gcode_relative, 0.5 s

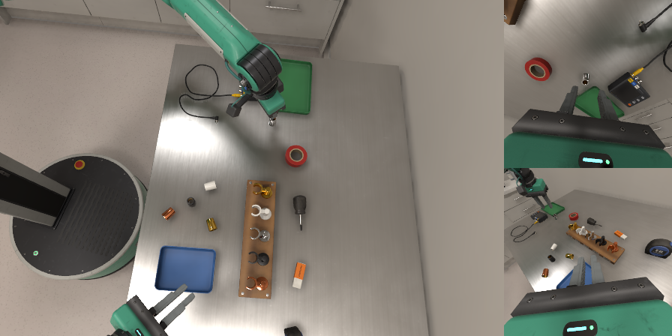R 668 -133 174, 45 73 -52, 85 -52 1, 12. L 721 362 101, 16 18 -97, -73 68 1, 40. Camera 746 -71 820, -3 33 -94, 96 26 6

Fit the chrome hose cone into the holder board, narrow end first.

T1 G91 G1 X-3.8 Y-5.6 Z3.0
T2 G91 G1 X5.6 Y0.7 Z-16.7 A0.9 B-0.7 C2.8 S39.7
